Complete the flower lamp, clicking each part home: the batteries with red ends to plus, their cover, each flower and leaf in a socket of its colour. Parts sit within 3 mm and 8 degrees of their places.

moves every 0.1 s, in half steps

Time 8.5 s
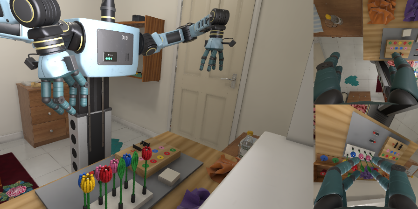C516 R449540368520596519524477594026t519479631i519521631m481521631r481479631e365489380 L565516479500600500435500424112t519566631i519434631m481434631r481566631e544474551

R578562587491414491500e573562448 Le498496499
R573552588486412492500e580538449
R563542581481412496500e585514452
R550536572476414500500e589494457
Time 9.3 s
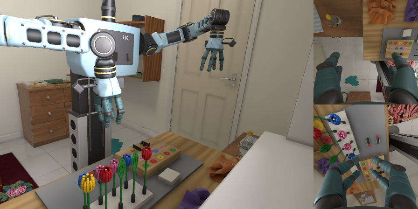C516 R467554390505599510439495579026t519479631i519521631m481521631r481479631e389494367 L566516479500600500435500424112t519566631i519434631m481434631r481566631e544473551

R500512507481462506500e542470493
R498508503484472506500e531478495
R497504500490484503500e517488497
hold
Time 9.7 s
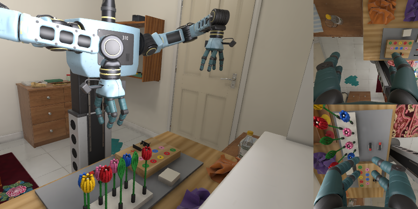C516 R467556390500600501425500566026t519479631i519521631m481521631r481479631e395490366 L566516479500600500435500424112t519566631i519434631m481434631r481566631e544473551

hold
hold
R495512504500500500500
R493530507
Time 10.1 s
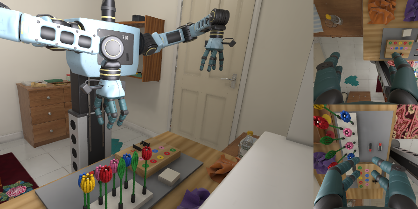C516 R467557391500600500424500565026t519479631i519521631m481521631r481479631e395490366 L566516479500600500435500424112t519566631i519434631m481434631r481566631e544473551

R488564511
R484592513
R479618517
R477628518500498500500e520536497
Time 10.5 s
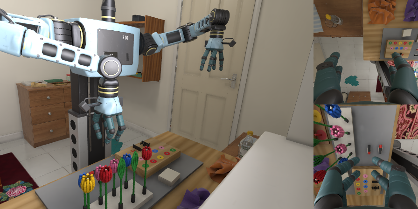C516 R464572393500600500424500565026t519479631i519521631m481521631r481479631e396494365 L566516479500600500435500424112t519566631i519434631m481434631r481566631e544473551

R476634520
R477634518
R480624518
R484610513498500499500
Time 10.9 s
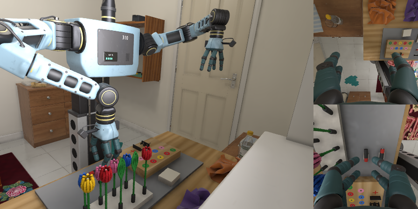C516 R461594395499600500424499565026t519479631i519521631m481521631r481479631e401502365 L566516479500600500435500424112t519566631i519434631m481434631r481566631e544473551

R489582509
R495556504
R496530502
hold
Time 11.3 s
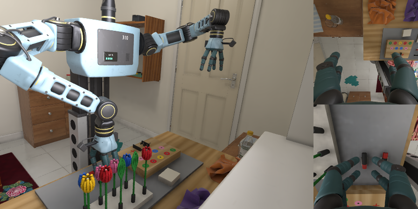C516 R460603396499600500424500565026t519479631i519521631m481521631r481479631e404507366 L566516479500600500435500424112t519566631i519434631m481434631r481566631e544473551

hold
hold
hold
R503506500
R506514499
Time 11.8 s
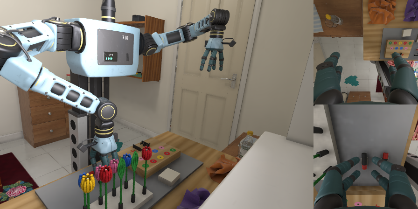C516 R461604396500600500424500565026t519479631i519521631m481521631r481479631e404507366 L566516479500600500435500424112t519566631i519434631m481434631r481566631e544473551

R507528497
R507538497t500505500i500495500m500495500r500505500e523514502
R503536500e520514502
R500528500t500501500i500498500m500498500r500502500e516510501
